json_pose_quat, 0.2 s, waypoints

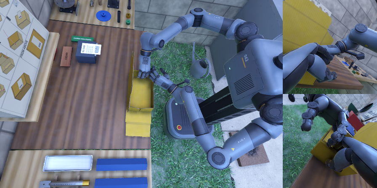R 581 -125 796, 9 5 -100, 1 100 5, 3, tips 17 39 122, 25 59 124, 6 59 123, -14 59 120. L 502 -129 862, 19 -95 -25, -95 -11 -29, 40, tips 16 -19 124, 26 -75 125, 6 -75 125, -15 -77 121. Base. Camera 739 359 1636, -16 -38 -91, -99 3 16
{"right": {"position": [0.581, -0.125, 0.796], "rotation": [0.043, 0.007, 0.999, 0.025], "gripper": 0.003, "thumb": [0.017, 0.039, 0.122], "index": [0.025, 0.059, 0.124], "middle": [0.006, 0.059, 0.123], "ring": [-0.014, 0.059, 0.120]}, "left": {"position": [0.502, -0.129, 0.862], "rotation": [0.309, 0.529, -0.589, 0.526], "gripper": 0.040, "thumb": [0.016, -0.019, 0.124], "index": [0.026, -0.075, 0.125], "middle": [0.006, -0.075, 0.125], "ring": [-0.015, -0.077, 0.121]}, "base": [0.000, 0.000, 0.000]}

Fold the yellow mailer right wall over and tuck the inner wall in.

{"right": {"position": [0.580, -0.123, 0.799], "rotation": [0.050, 0.003, 0.998, 0.024], "gripper": 0.000, "thumb": [0.017, 0.040, 0.122], "index": [0.025, 0.058, 0.124], "middle": [0.006, 0.058, 0.123], "ring": [-0.014, 0.058, 0.120]}, "left": {"position": [0.505, -0.127, 0.849], "rotation": [0.323, 0.539, -0.584, 0.514], "gripper": 0.041, "middle": [0.006, -0.077, 0.125], "ring": [-0.015, -0.074, 0.122]}}
